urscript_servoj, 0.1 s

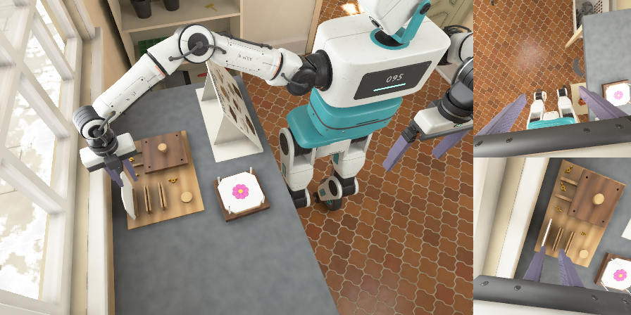R joints 12 121 -70 58 -30 70 102, 131 -784 1000, 0 1 -100, -19 98 1, 31. L joints 122 3 -87 82 -59 98 -97, 369 -56 1165, 0 0 -100, 0 -100 0, 128. Torso joints 381. Base. Camera 650 -576 1769, -55 14 -83, 26 97 -1
servoj([0.2046, 2.1055, -1.2235, 1.0059, -0.5285, 1.2276, 1.7757]) # right
rq_move(192) # right
servoj([2.1286, 0.0449, -1.5183, 1.4304, -1.0258, 1.7111, -1.7006]) # left
rq_move(0) # left
set_torso([0.381])
set_base([0.000, 0.000, 0.0000])

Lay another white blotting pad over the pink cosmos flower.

servoj([0.1364, 2.0107, -1.1871, 0.8024, -0.4991, 1.2984, 1.8792]) # right
servoj([2.1281, 0.0465, -1.5184, 1.4311, -1.0250, 1.7121, -1.7011]) # left
set_base([0.000, 0.000, -0.0002])
